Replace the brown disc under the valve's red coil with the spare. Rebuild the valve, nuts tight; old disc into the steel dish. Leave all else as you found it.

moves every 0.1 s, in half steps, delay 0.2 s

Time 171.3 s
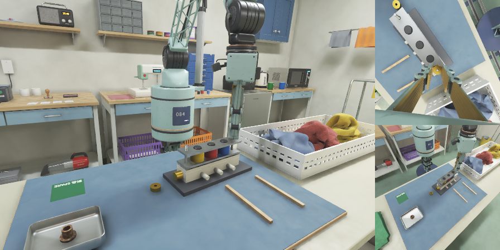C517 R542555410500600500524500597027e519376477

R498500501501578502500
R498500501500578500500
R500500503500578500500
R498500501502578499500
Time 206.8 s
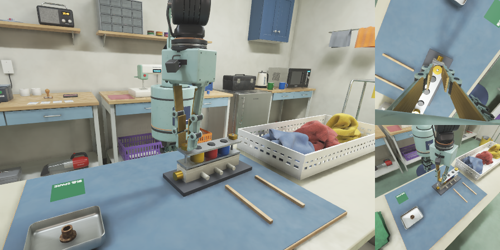C517 R503554383500600500432500574027e495384463

R500500500500578500500
R500500500500578500500
R500500500500578500500
R500500500500578500500
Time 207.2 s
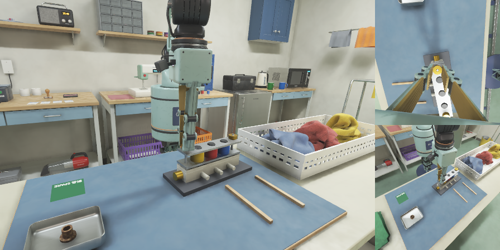C517 R503554383500600500479500598027e495384463

R500500500500578500500
R500500500500578500500
R500500500500578500500
R500500500500580500500
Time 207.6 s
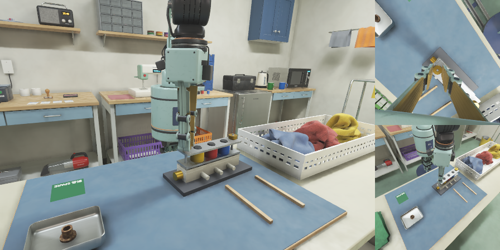C517 R503554383500600500545500589027e495384463

R500500500500578500500
R500500500500578500500
R500500500500578500500
R500500500500578500500
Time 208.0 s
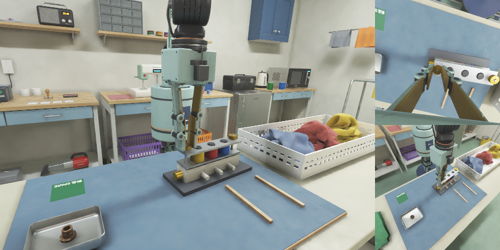C517 R503554383500600500584500554027e495384463

R500500500500578500500
R500500500500578500500
R500500500500578500500
R500500500500578500500
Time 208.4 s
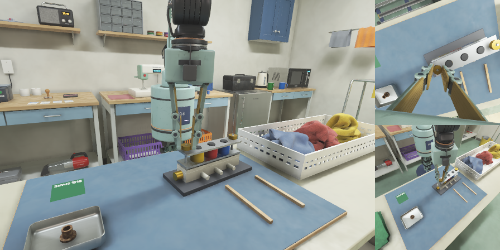C517 R503555383500600500600500497027e495384463

R500500500500578500500
R501500502500578500500
R501500502500578500500
R500500500500578500500
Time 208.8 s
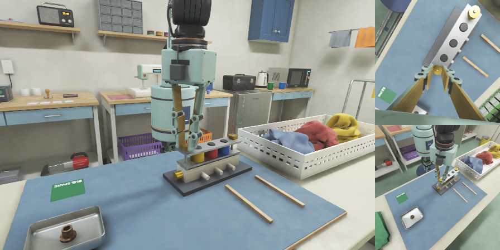C517 R503555383500600500580500441027e495384463

R500500500500578500500
R500500500500578500500
R501500502499578498500
R500500500499578498500
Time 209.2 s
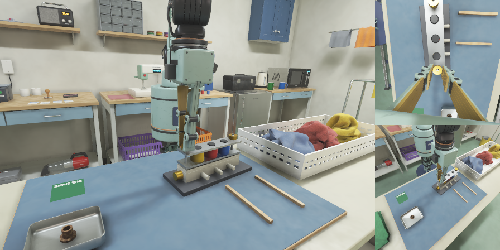C517 R503555383500600500532500405027e495384463

R500500500500578500500
R500500500500578500500
R500500500500576500500
R500500500500578497500
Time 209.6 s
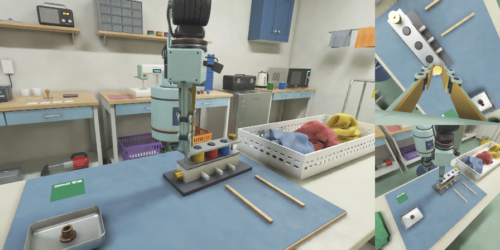C517 R503555383499600500473500404027e495384463

R500500500500578500500
R500500500500578500500
R500500500500578500500
R500500500500560500500
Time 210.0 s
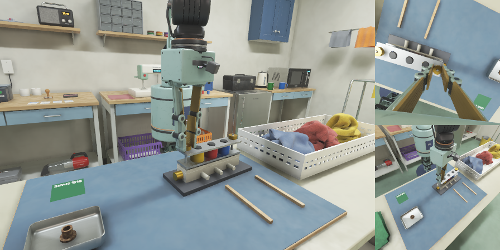C517 R503555383500600500423500436027e495384463

R500500500500528500500
hold
hold
R500500500500496500509
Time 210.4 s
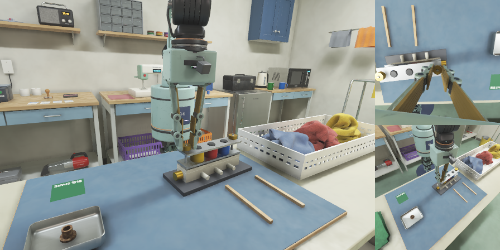C517 R503555383500600500406500467027e495384463

R500500500500488500500
R500500500500462500500
R500500500500434500500
R500500500500422500500
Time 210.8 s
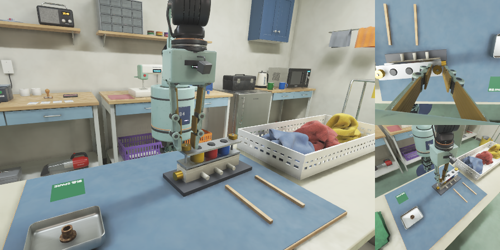C517 R503555383500600500411500454036e495384463

R500500500500420500500
R500500500500420500500
R500500500500420500500
R500500500500420500500
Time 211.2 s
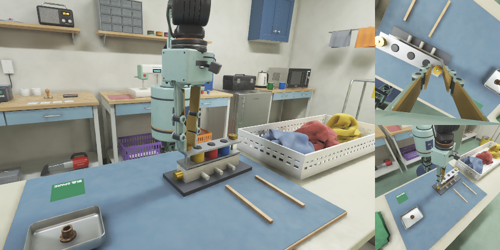C517 R503555383500600500447500415036e495384463

R500500500500420500500
R500500500500420500500
R500500500500420500500
R500500500500420500500
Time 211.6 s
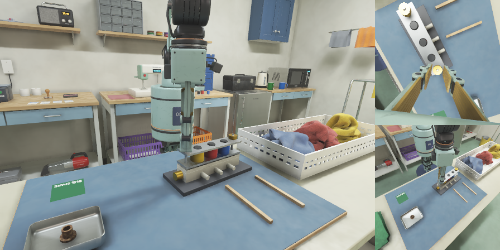C517 R503555383500600500514500401036e495384463

R500500500500422500500
R500500500500420500500
R500500500500420500500
R500500500500420500500
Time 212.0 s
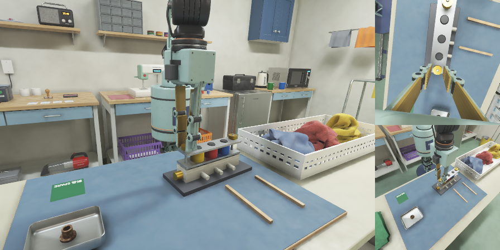C517 R503555383500600500569500428036e495384463

R500500500500420500500
R500500500500422500500
R500500500500422500500
R500500500500420500500
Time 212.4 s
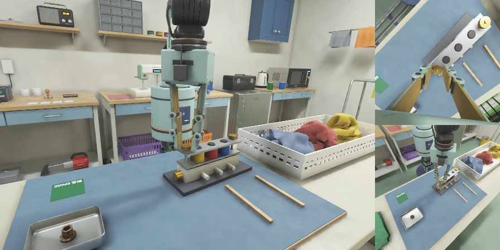C517 R503555383500600500598500481036e495384463

R500500500500420500500
R500500500500420500500
R500500500500420500500
R500500500500422500500
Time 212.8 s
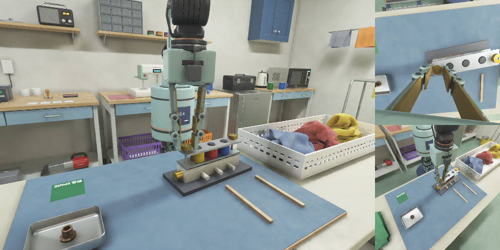C517 R503555383500600500594500534036e495384463

R500500500500420500500
R500500500498420501500
R500500500498420501500
R501500502500420500500
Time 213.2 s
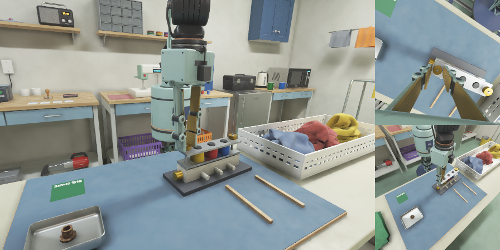C517 R503555383500600500557500582036e495384463

R500500500500420500500
R500500500500422500500
R500500500500422500500
R500500500500420500500
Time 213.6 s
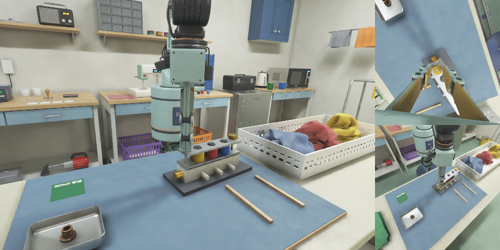C517 R503555383500600500499500600036e495384463

R500500500500420500500
R500500500500420500500
R500500500500420500500
R500500500500424500488
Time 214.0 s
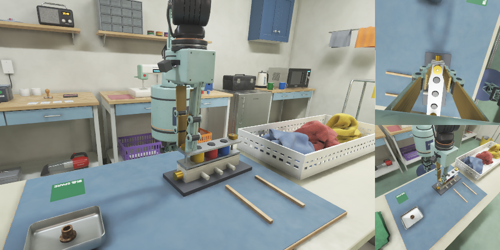C517 R503555383500600500441500581036e495384463

R500500500500450500500
R500500500500478500500
R500500500500492500500
hold
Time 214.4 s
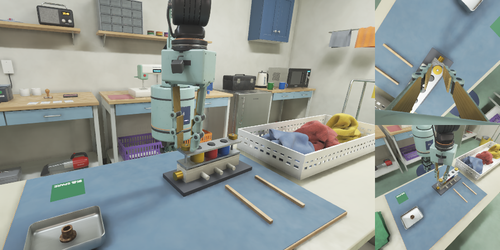C517 R503555383500600500411500545036e495384463

R500500500500526500500
R500500500500560500500
R500500500500576500500
R500500500500578500500
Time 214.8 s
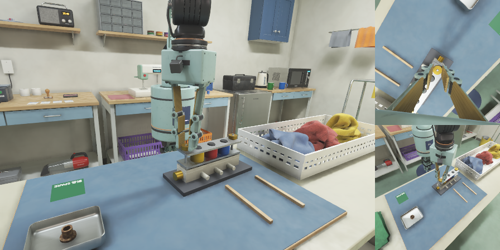C517 R503555383500600500422500563027e495384463

R500500500500578500500
R500500500500580500500
R500500500500580500500
R500500500500578500500
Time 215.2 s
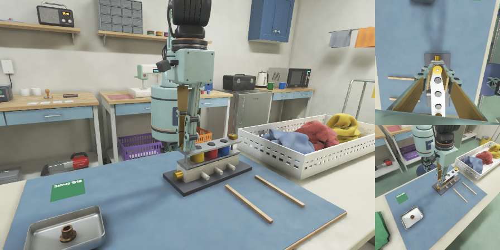C517 R503555383500600500464500593027e495384463

R500500500500578500500
R500500500500578500500
R500500500500578500500
R500500500500578500500
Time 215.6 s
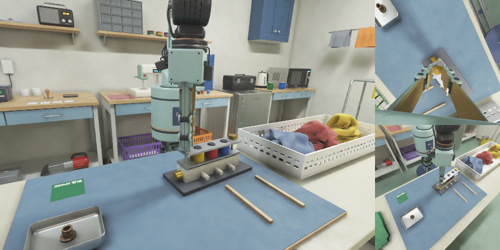C517 R503555383500600500524500597027e495384463

R500500500500578500500
R500500500500578500500
R500500500500578500500
R500500500500578500500
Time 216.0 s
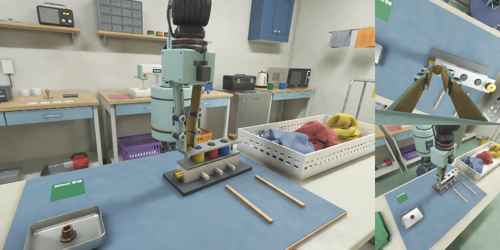C517 R503555383500600500575500566027e495384463

R500500500500578500500
R500500500500578500500
R500500500500578500500
R500500500500578500500
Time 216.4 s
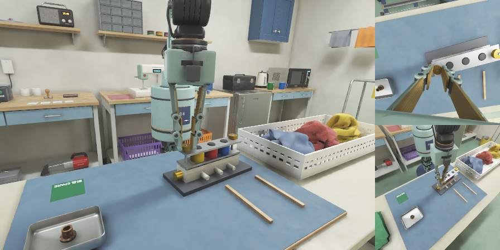C517 R503555383500600500599500512027e495384463

R500500500500578500500
R501500502500578500500
R501500502500578500500
R500500500500578500500
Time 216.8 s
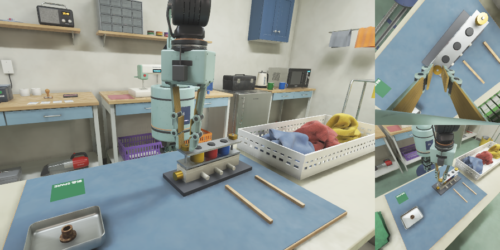C517 R503555383500600500585500447027e495384463

R500500500500578500500
R500500500500578500500
R501500502500578500500
R500500500500578500500
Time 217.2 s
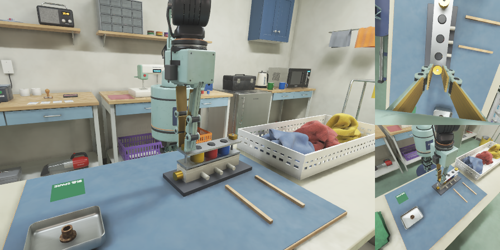C517 R503555383500600500546500411027e495384463

R500500500500578500500
R500500500500578500500
R500500500500578500500
R500500500500576500500
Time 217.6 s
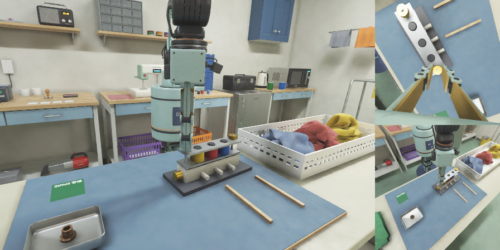C517 R503555383500600500480500402027e495384463

R500500500500578500500
R500500500500578500500
R500500500500578500500
R500500500500578500500
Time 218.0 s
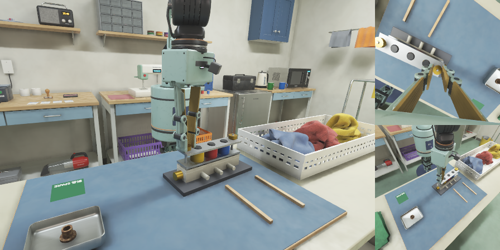C517 R503555383500600500428500430027e495384463

R500500500500560500500
R500500500500528500500
hold
hold
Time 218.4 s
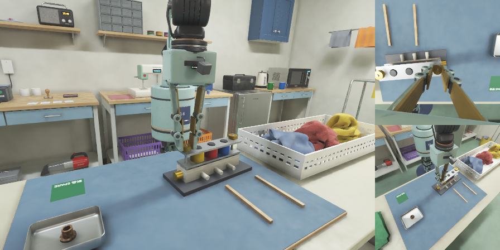C517 R503555383500600500406500467027e495384463

R500500500500496500509
R500500500500488500500
R500500500500460500500
R500500500500434500500
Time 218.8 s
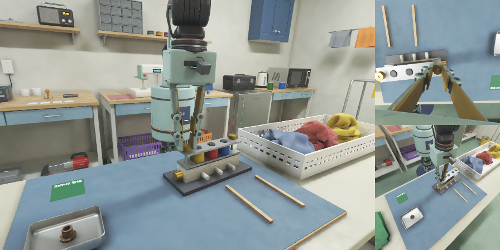C517 R503555383500600500406500465027e495384463

R500500500500422500500
R500500500500420500500
R500500500500418500500
R500500500500420500500
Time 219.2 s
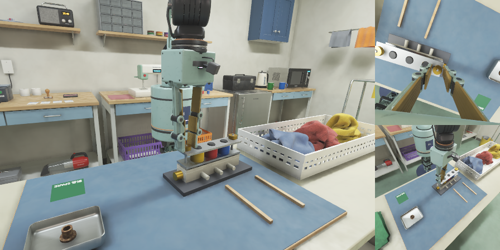C517 R503555383500600500435500424036e495384463

R500500500500420500500
R500500500500420500500
R500500500500420500500
R500500500500422500500
